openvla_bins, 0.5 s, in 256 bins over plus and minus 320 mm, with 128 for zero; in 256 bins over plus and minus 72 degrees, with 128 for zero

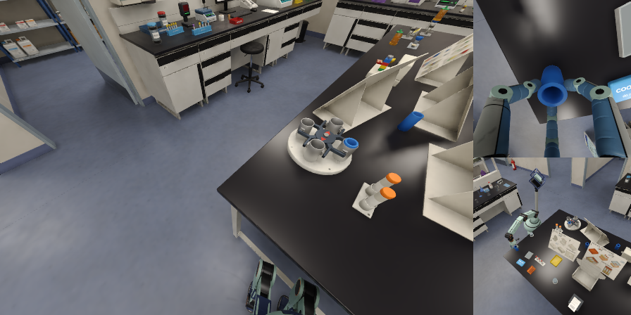R 800 601 113, -1 59 80, 100 -2 2, 40, tips 0 -28 146, 24 15 146, -24 14 146. Base. Head 23 53. Camera 549, 0 -60 -80

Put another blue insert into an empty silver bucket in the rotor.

128 124 123 128 128 128 45 128 128 128 128 128 128 128 128 128 128 128 128 128 128
